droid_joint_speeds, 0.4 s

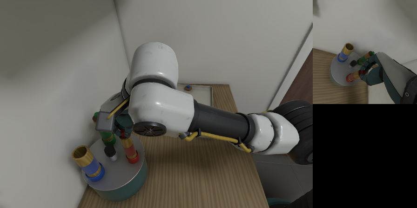R joints 81 -12 45 -25 -87 31, 742 -158 1005, 2 0 -100, 90 -44 2, 7, tips 15 35 124, 23 56 124, 6 57 125, -10 43 56, -22 41 51. Torso joints 240. Base. Camera 609 91 1325, 11 -74 -67, -99 -6 -9

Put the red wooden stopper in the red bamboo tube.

[0.05, 0.00, -0.03, 0.01, -0.03, 0.00, 1.00, 0.003, -0.002, 0.002, 0.000, 0.000, 0.000, 0.000, 0.000, 0.000, 0.000, 0.000, 0.000, 0.000, 0.000, 0.000, 0.000, 0.000, 0.000, 0.000]
